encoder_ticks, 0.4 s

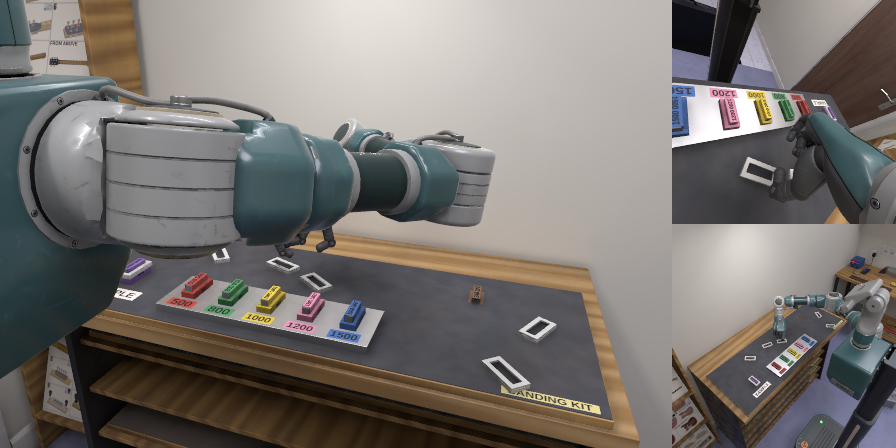R joints 78 34 -84 75 118 -90 -96, 524 -83 78, 0 1 -100, -70 71 1, 27, tips 16 18 107, 16 77 108, 6 44 75, -10 40 66, -22 38 60. Torso joints 711. Base. Camera -244 -396 456, 89 29 -36, 32 -95 1
2939,2434,1095,2897,3389,1027,961,27,16,18,107,16,77,108,6,44,75,-10,40,66,-22,38,60,711,0,0,2048

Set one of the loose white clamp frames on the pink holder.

2916,2386,1084,2800,3355,971,827,24,16,20,107,16,74,107,6,43,74,-11,40,66,-22,39,60,711,0,0,2048
